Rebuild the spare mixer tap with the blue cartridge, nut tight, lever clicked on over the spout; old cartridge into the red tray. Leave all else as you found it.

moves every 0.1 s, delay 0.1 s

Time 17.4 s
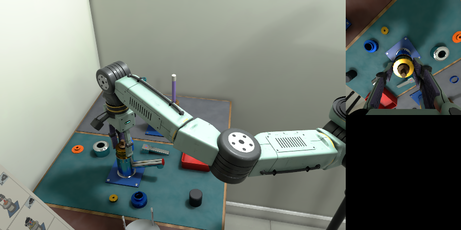C537 R461660418500600500428500569046e533619366

R500500500500444500500e501495500
R500500500500445500500
R500500500500446500500e501496500
R500500500500444500500
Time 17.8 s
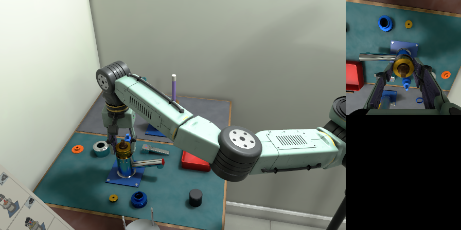C537 R461660418500600500400500497046e533617366

R500500500500445500500e502495500
R500500500500446500500
R500500500500445500500
R500500500500445500500e502494500
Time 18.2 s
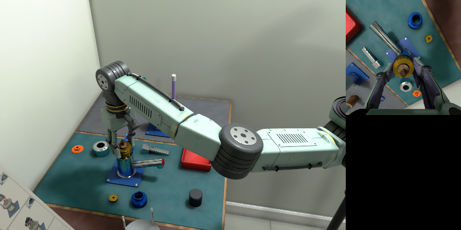C537 R461660418500600500432500427046e533615366

R501500500500444500500
R501500500500445500500
R501500500500445500500e502495499
R501500500500446500500
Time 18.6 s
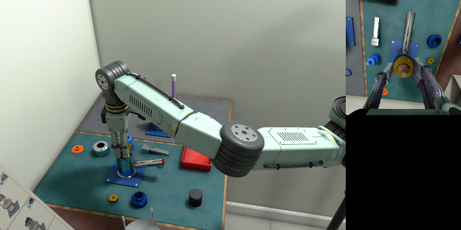C537 R461660418500600500505500400046e534614367

R501500500500445500500e502494500
R501500500500445500500
R501500500500444500500e502492501
R501500500500445500500
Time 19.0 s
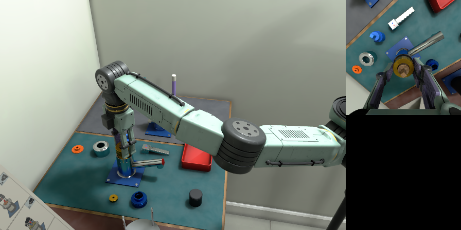C537 R461660418500600500567500426046e534612367

R501500500500444500500
R501500501500445500500e503494500
R501500501500444500500
R501500501500449500500
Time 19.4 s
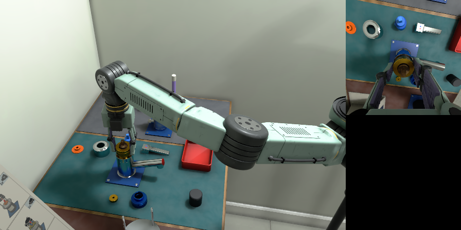C537 R461660418500600500600500497046e535609367

R500500501500467500500e502495501
R500500501500487500500
hold
hold
